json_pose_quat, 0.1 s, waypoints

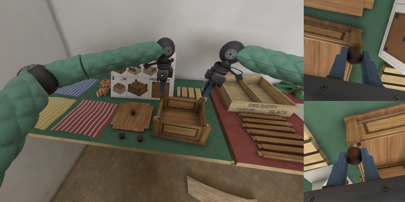R 650 -351 148, 8 25 -97, -94 33 0, 25. L 720 -146 144, 0 0 -100, 94 -33 0, 25. Camera 149 -16 503, 79 -10 -60, -13 -99 0
{"right": {"position": [0.650, -0.351, 0.148], "rotation": [0.106, -0.573, 0.809, 0.076], "gripper": 0.025}, "left": {"position": [0.720, -0.146, 0.144], "rotation": [0.000, -0.816, -0.578, 0.002], "gripper": 0.025}}

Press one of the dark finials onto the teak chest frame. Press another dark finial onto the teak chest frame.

{"right": {"position": [0.650, -0.351, 0.143], "rotation": [0.107, -0.574, 0.809, 0.076], "gripper": 0.000}, "left": {"position": [0.721, -0.149, 0.141], "rotation": [-0.003, -0.813, -0.582, 0.001], "gripper": 0.000}}
